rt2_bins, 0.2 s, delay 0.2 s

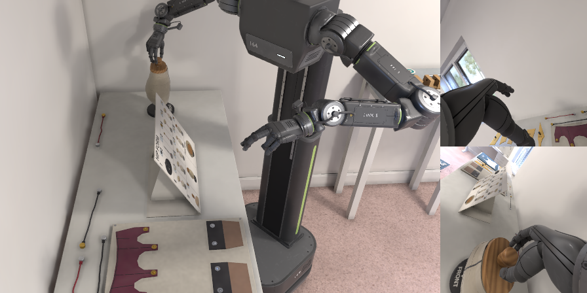R 99 -623 274, 0 0 -100, 93 36 0, 41, tips 13 12 105, 20 66 105, 5 66 105, -8 34 55, -18 33 50. L 471 260 463, 50 -35 -79, -81 14 -57, 81, tips 13 10 103, 20 -89 104, 5 -89 105, -8 -33 56, -18 -33 50. Base. Camera 1168 784 1124, -58 -54 -60, -70 71 4

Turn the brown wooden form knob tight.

0 128 128 128 128 128 128 147 128 132 128 128 124 128 128 125 128 128 128 128 128 128 128 128 128 128 128 128 128 0 128 128 128 128 128 128 128 128 128 128 128 128 128 128 128 128 128 128
